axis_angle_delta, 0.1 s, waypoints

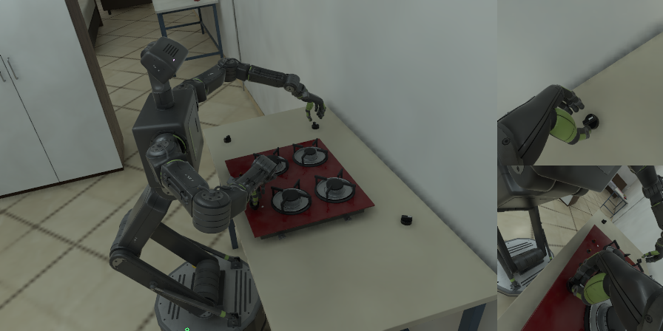R 284 -141 86, 0 0 -100, -36 93 1, 7, tips 15 34 124, 21 57 123, 4 55 125, -13 54 122, -28 56 109. L 581 474 57, 1 0 -100, -94 -34 0, 37, tips 15 -21 124, 21 -72 126, 4 -73 125, -12 -73 122, -28 -72 109. Base. Camera 374 -1249 983, -7 83 -56, 99 0 -11

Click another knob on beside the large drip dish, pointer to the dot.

right position: 0.0 0.0 -0.7; rotation: 0.19 0.11 -0.97 0.8; gripper: 0.0; thumb: -0.1 1.1 -0.3; index: -0.1 -0.4 -0.1; middle: 0.1 -0.8 -0.4; ring: 0.0 0.0 0.0; little: 0.0 0.0 0.0
left position: 0.0 0.0 -0.4; rotation: 0.11 0.16 0.98 0.6; gripper: 2.3; thumb: 0.0 -0.6 0.0; index: 0.0 0.8 0.0; middle: 0.0 0.9 0.0; ring: 0.0 0.9 0.0; little: 0.0 0.5 0.0
base: 0.0 0.0 0.0
